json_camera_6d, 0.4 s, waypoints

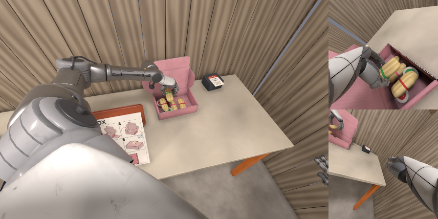R 513 272 475, 6 31 95, 15 -94 30, 36, tips 31 105 101, 29 152 109, 5 162 115, -19 157 105. L 30 -99 922, -1 51 86, -100 7 -6, 39, tips 14 -23 134, 25 -79 135, 7 -78 135, -11 -77 132. Base. Head 39 52. Camera 1583, 0 -62 -79
{"right": {"position": [0.513, 0.272, 0.475], "rotation": [-0.987, -0.128, 0.101, 0.153, -0.941, 0.302], "gripper": 0.036, "thumb": [0.031, 0.105, 0.101], "index": [0.029, 0.152, 0.109], "middle": [0.005, 0.162, 0.115], "ring": [-0.019, 0.157, 0.105]}, "left": {"position": [0.030, -0.099, 0.922], "rotation": [0.094, 0.854, -0.512, -0.996, 0.075, -0.057], "gripper": 0.039, "thumb": [0.014, -0.023, 0.134], "index": [0.025, -0.079, 0.135], "middle": [0.007, -0.078, 0.135], "ring": [-0.011, -0.077, 0.132]}, "base": [0.000, 0.000, 0.000], "head": [0.684, 0.904]}

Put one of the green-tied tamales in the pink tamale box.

{"right": {"position": [0.513, 0.272, 0.475], "rotation": [-0.987, -0.129, 0.100, 0.153, -0.941, 0.301], "gripper": 0.036, "thumb": [0.030, 0.105, 0.100], "index": [0.029, 0.155, 0.105], "middle": [0.005, 0.166, 0.110], "ring": [-0.019, 0.156, 0.106]}, "left": {"position": [0.063, -0.087, 0.947], "rotation": [0.258, 0.836, -0.484, -0.966, 0.207, -0.158], "gripper": 0.025, "thumb": [0.014, -0.038, 0.131], "index": [0.024, -0.071, 0.133], "middle": [0.007, -0.074, 0.133], "ring": [-0.011, -0.075, 0.131]}, "base": [0.000, 0.000, 0.000], "head": [0.684, 0.904]}
